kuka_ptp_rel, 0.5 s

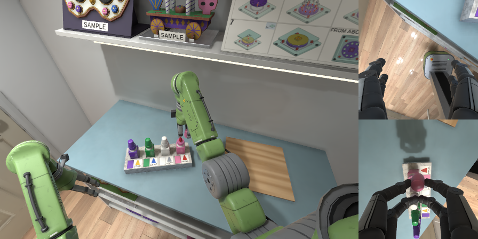R joints -10 10 80 27 109 160 -56, 560 -112 219, -1 0 -100, -100 8 1, 21, tips 18 -19 146, 18 18 146, -18 6 142, -18 -7 142. L joints 23 -37 90 65 75 -165 142, 396 334 150, 0 0 -100, 0 -100 0, 126, tips 18 74 147, 18 -74 147, -18 -74 147, -18 74 147. Torso joints 780. Base. Head -10 45. Camera 113 -13 759, 70 -12 -71, -17 -98 0

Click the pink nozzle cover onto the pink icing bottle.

R: PTP_REL {A1 -2.43, A2 5.46, A3 -11.74, A4 4.85, A5 4.32, A6 -4.86, A7 4.23}
R: GRIP(6.4)
R: SET_thumb({thumb_x 0.9, thumb_y 0.7, thumb_z -0.5})
L: PTP_REL {A1 0.08, A2 -0.17, A3 0.02, A4 0.17, A5 0.04, A6 -0.01, A7 -0.06}
